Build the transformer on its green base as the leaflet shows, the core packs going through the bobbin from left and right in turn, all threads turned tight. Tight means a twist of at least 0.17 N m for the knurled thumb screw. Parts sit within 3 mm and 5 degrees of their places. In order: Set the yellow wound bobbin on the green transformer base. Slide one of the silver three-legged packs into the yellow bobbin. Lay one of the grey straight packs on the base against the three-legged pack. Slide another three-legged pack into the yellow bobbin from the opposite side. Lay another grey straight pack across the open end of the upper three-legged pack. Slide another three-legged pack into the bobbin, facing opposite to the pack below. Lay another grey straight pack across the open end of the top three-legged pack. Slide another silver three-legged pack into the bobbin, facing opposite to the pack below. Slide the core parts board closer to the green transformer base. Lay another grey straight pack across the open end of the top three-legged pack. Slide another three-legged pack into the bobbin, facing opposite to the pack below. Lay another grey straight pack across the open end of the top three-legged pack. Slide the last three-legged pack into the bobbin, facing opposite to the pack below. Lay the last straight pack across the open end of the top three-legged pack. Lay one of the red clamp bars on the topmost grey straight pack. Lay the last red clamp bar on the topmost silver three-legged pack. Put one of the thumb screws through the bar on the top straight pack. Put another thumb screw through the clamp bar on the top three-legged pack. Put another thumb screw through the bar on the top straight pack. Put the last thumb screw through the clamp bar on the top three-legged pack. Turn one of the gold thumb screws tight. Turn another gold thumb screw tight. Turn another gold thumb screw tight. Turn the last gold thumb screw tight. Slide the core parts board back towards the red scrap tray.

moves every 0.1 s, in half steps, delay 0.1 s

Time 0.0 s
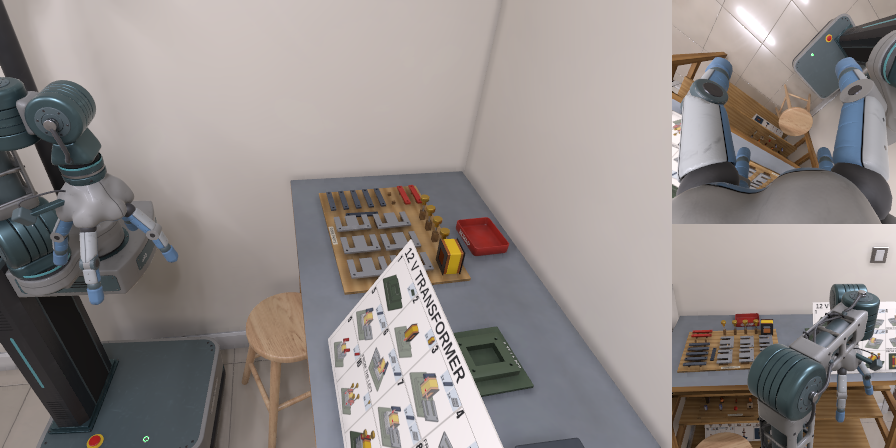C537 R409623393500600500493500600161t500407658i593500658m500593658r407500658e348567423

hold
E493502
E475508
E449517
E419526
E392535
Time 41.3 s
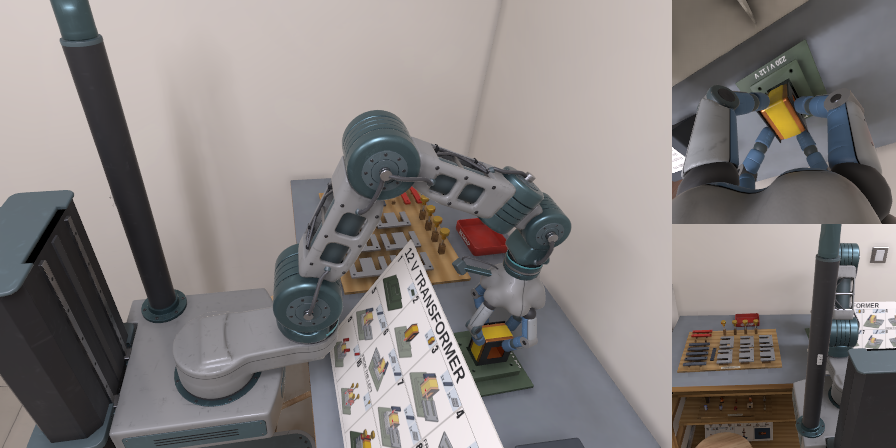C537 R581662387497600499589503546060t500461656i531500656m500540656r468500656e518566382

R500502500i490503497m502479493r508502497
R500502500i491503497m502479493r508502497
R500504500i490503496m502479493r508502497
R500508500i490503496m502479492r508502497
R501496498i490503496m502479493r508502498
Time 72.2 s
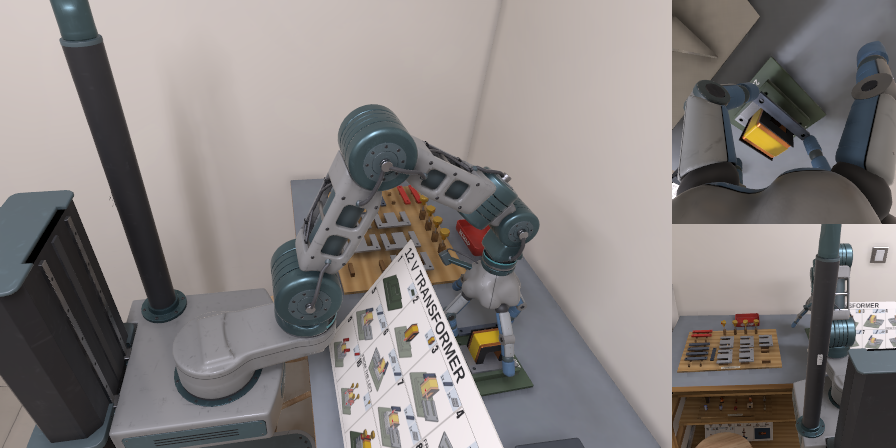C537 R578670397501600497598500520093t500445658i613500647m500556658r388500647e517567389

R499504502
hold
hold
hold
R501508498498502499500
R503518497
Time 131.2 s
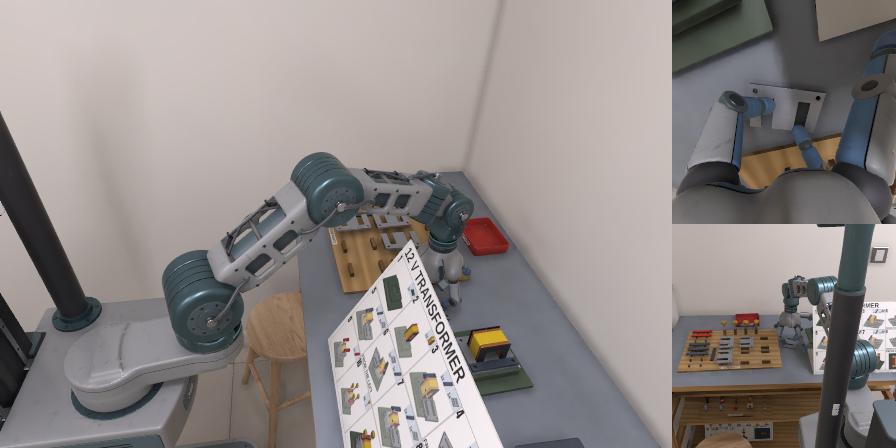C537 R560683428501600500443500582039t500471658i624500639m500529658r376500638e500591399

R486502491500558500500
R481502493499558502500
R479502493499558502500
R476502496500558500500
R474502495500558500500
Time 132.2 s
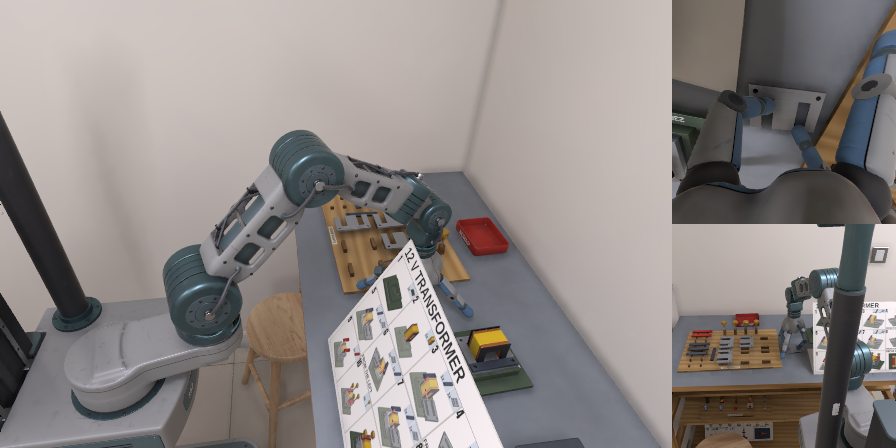C537 R547683424501600500535499594039t500471657i624500639m500529658r376500638e491580398

R431502491499506502500
R432500489m500499499
R432500489500504500500t500504499i499500501m500493498r501500501
R432500489500506500500i497500502m500493498r503500503
R433500491499512502500i496500503r504500504
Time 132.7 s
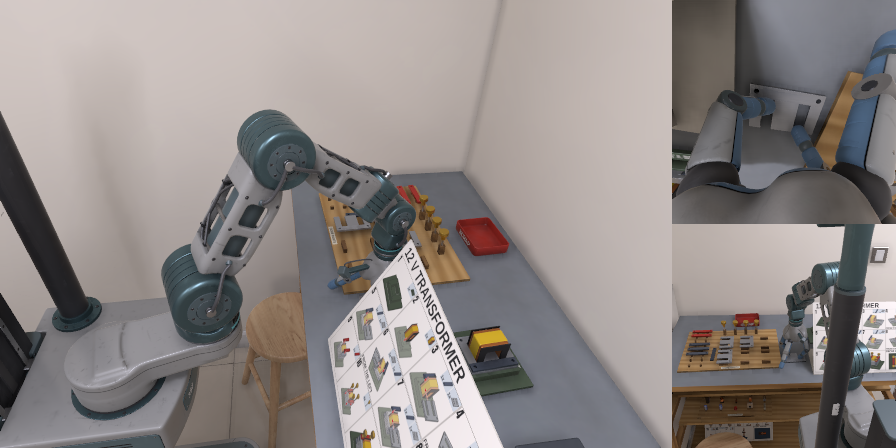C537 R529683422501600500541500591036t500472657i623500639m500527656r376500638e480572396

R435500492499518502500i496500503m500496499
R436502490499516502500t500502499i493500505m500497499r505500504e456482499
R436500488t500500501i494500505m500500501r505500504e456482497
R437500493499492502500t500498501m500502501
R439502498500480500500i496500503r504500503
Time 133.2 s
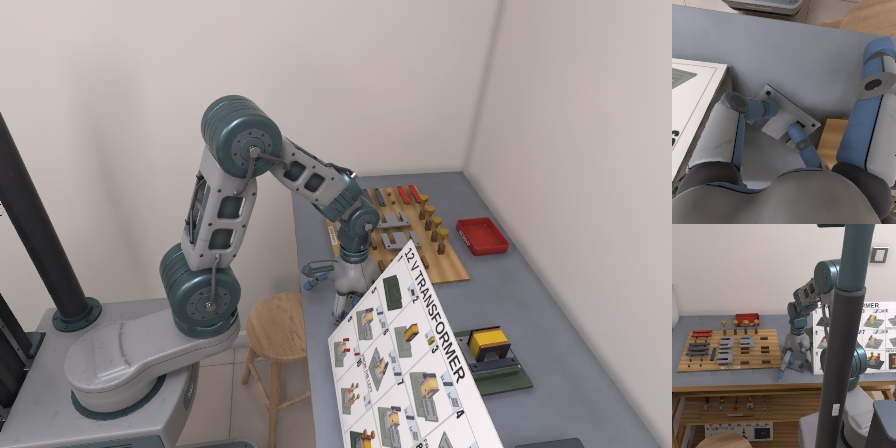C537 R512683419501600500551500586026t500477655i616500644m500521655r382500644e468566394

R442502507499482502500i496500503r504500503
R448502516499490502500i498500502m500503501r503500502
R460502518499494502500t500497501i501500500r501500501
R469502517i503500498m500503501r499500499
R478502514i505500496m500503501r497500498
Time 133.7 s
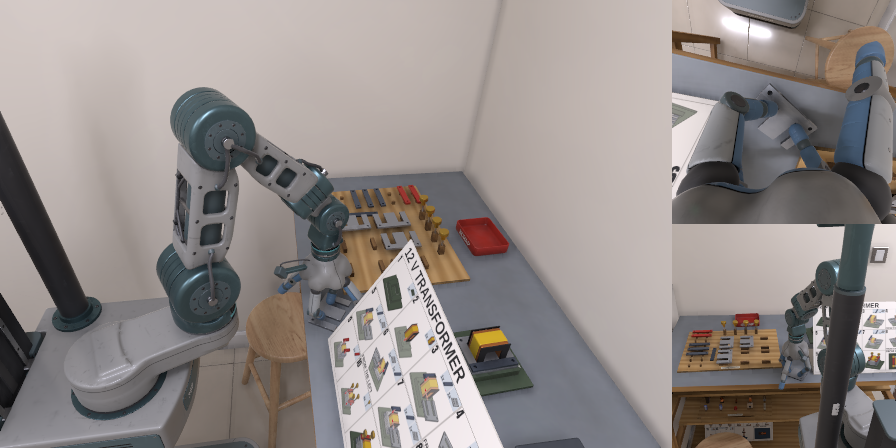C537 R498683421501600500541500591029t500475656i613500648m500523656r387500647e459563394

R486502510i507500495r496500497
Rt500498501i506500495m500503501r496500497
Ri505500496r496500496
Rr496500496
Ri502500498
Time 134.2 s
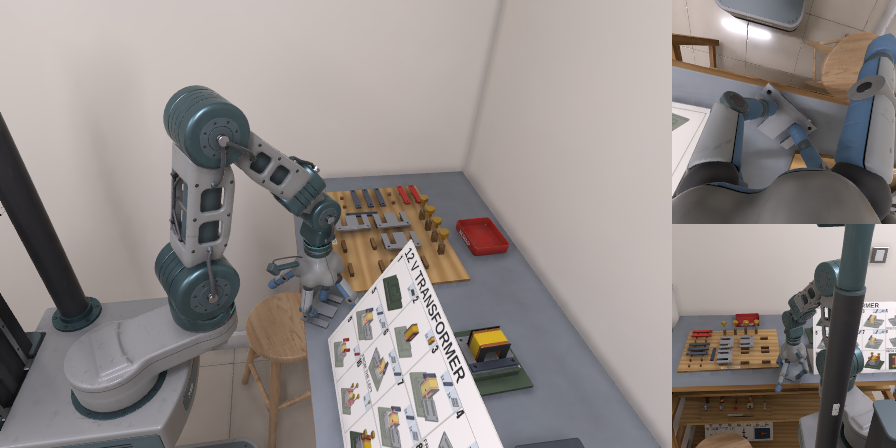C537 R495683423500600500540500592032t500474656i620500642m500525656r382500644e457563395

Rt500498501m500502501r498500499
hold
Rm500502501
R499502502500498500500
R497502503500494500500i501500499r499500499
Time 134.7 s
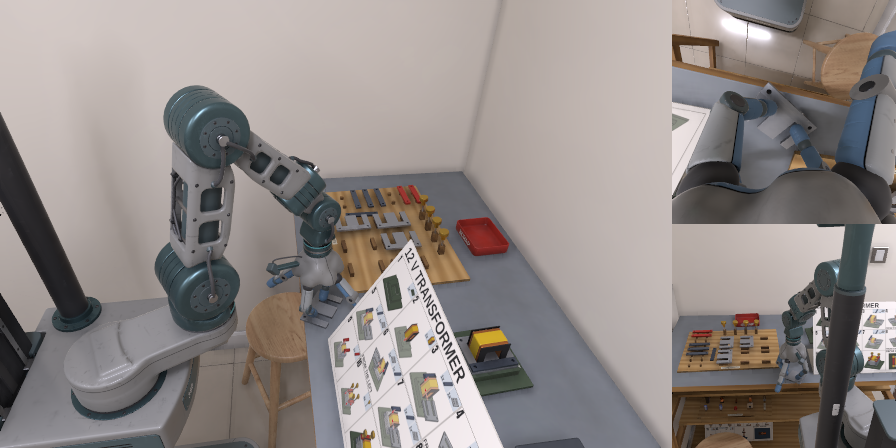C537 R495683423500600500540500592032t500474656i622500640m500525656r379500641e457563395

R494502504500488500500
R492502506500482500500
R489502507500478500500r499500499
R488502509502476501500
R488502509502474501500
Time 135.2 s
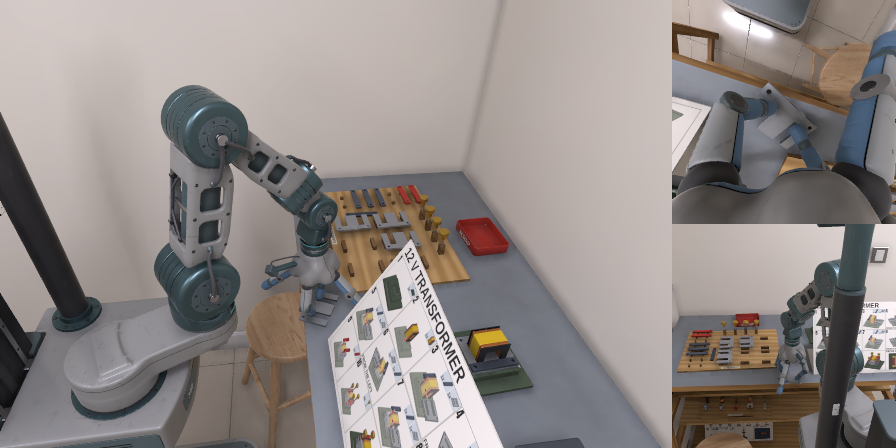C537 R493683424500600499529501596032t500474656i623500640m500525656r378500640e456563395

R488502509500474500500
R488502509500474500500
R488502509500474500500
R488502509500474500500
R488502509500476500500
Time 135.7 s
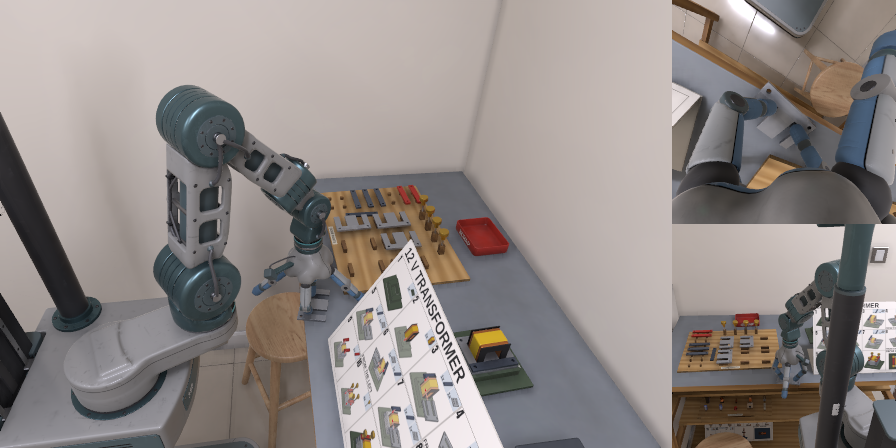C537 R490683426500600500507500600032t500474657i623500639m500525656r378500640e455563394

R491502507500478500500
R492502506500480500500
R492502506500484500500
R494500504500490500500
R497500503
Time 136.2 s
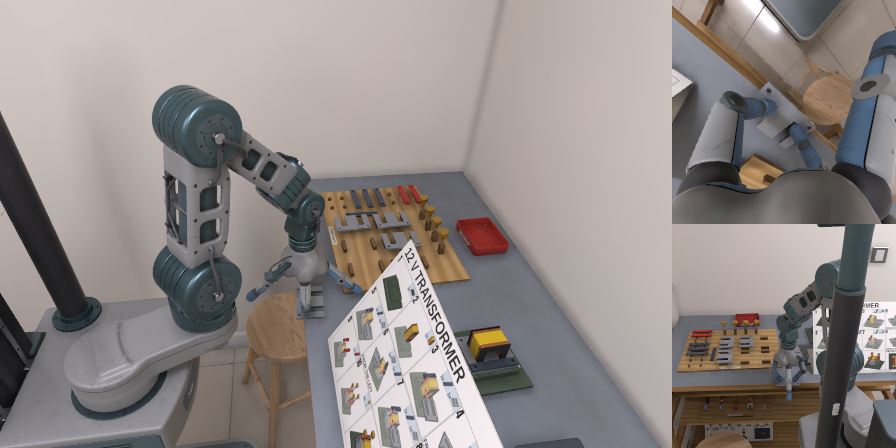C537 R487683427500600499488501599032t500473657i623500639m500525656r378500640e454563394

hold
hold
hold
R502498501
R500494500
R500490500
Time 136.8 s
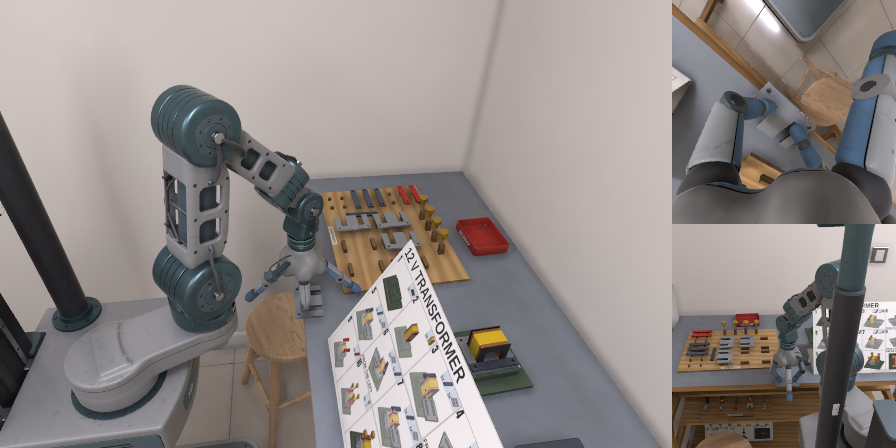C537 R487683428500600499487501599033t500473657i623500639m500525656r378500640e454562394

R500488500t500499501i501500499m500502501r498500498
R500490500
R502494501t500499500
Ri501500499m500501500
hold
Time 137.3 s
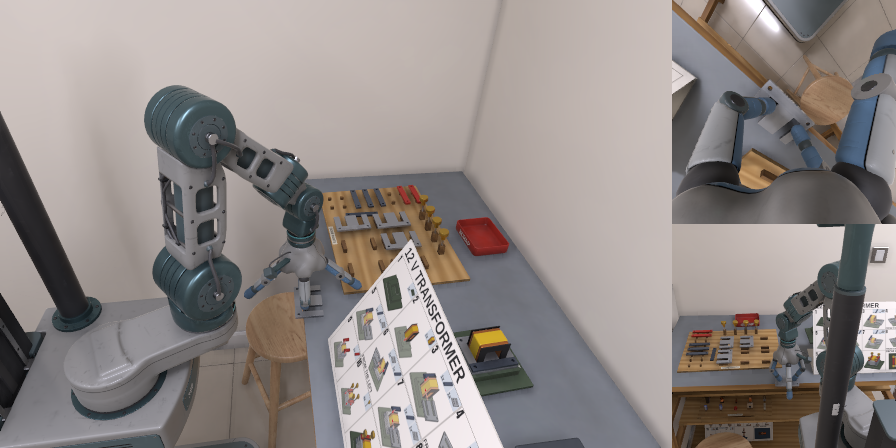C537 R487680428500600500487500599037t500472658i623500639m500528657r376500638e452562392

hold
hold
R496498499501500498500t500494500m500506500
R492498497501500496500t500482500m500518500
R491498497502500494500t500471500m500529500e489498483
R490498499503500492500t500474500m500527500e496498475
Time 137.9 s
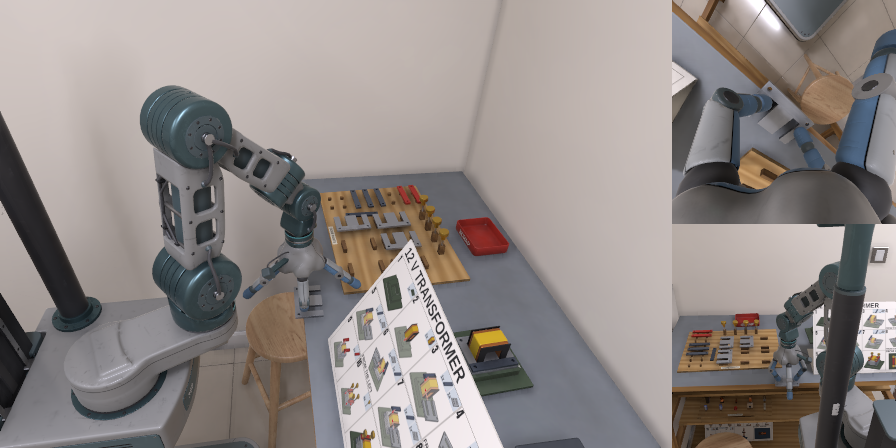C537 R486680427502600500487500599058t500461658i624500638m500538658r376500638e451562392

R491500497501500492500e506500470
R491502497500500494500e512500470
R492502499502500494500e510500476
R494502498e505500485
R494502498501500498500e503500491
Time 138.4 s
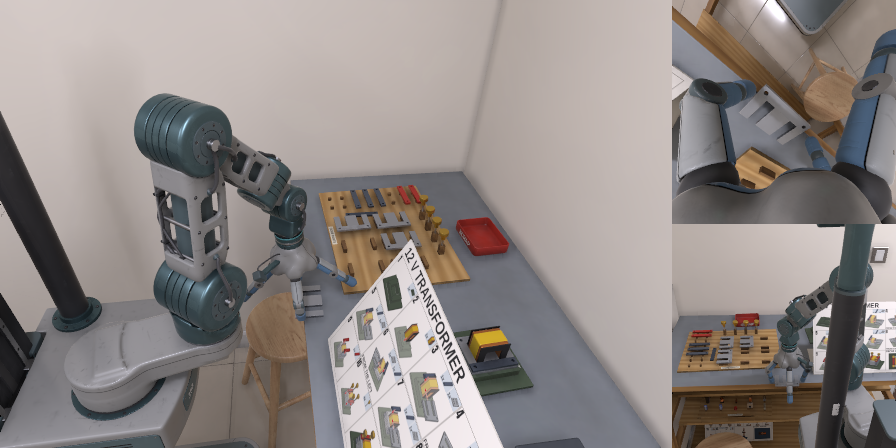C537 R484680427509600501487500599102t500440657i624500638m500560658r376500638e452562385

R496502499501502498500e502500494
R498500499e502498494
R498500499501500498500e501500496
Re503500497
R498500499
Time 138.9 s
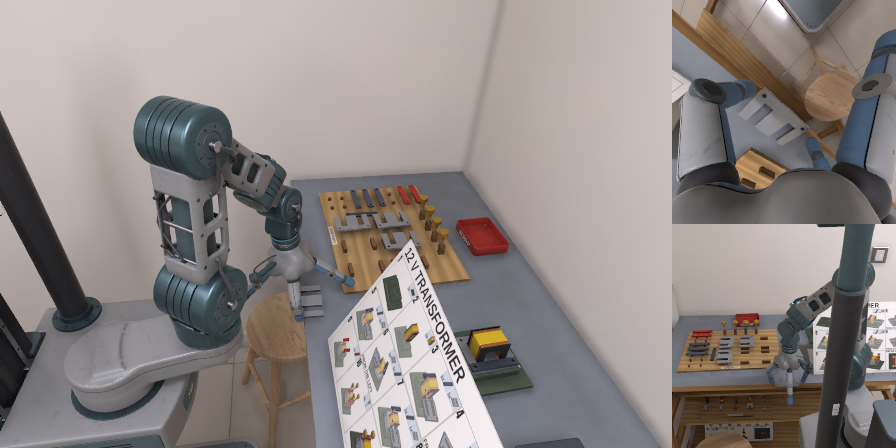C537 R483680427510599502487500599102t500439657i624500638m500560658r376500638e453562383

hold
hold
hold
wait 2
R500502500e507502498
R500506500500502500500e510502501
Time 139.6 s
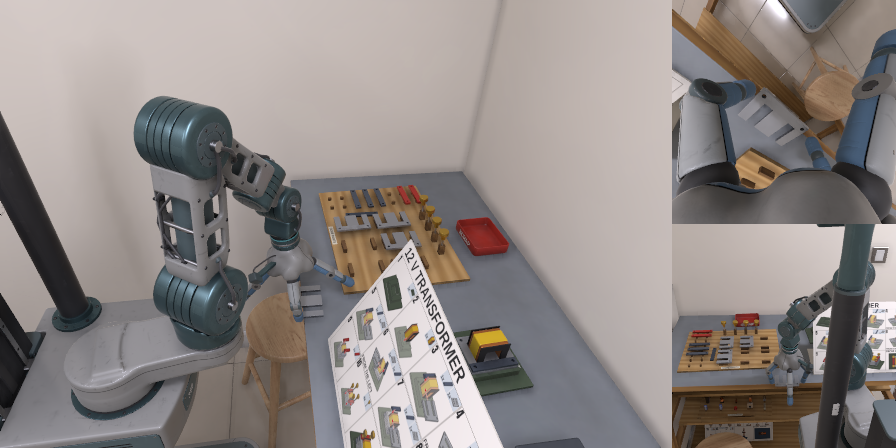C537 R483680427510599502487500599102t500439657i624500638m500560658r376500638e453562383

R498510499e509502505
R497512501e508504507
R500512500e508504507
R503510499e509504505
R500510500e507504505
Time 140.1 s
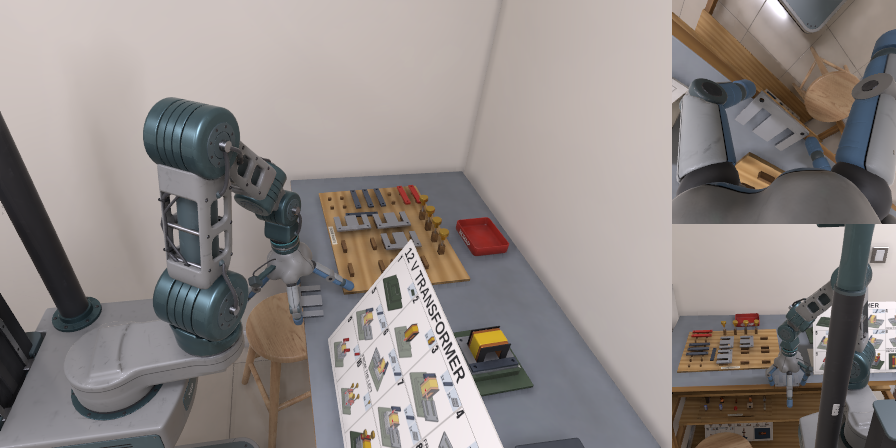C537 R483683427511599502488500599102t500439657i624500638m500560658r376500638e455563384

R500508500e507504505
R500506500e506502502
R500504500e504502501
Re503502499
hold
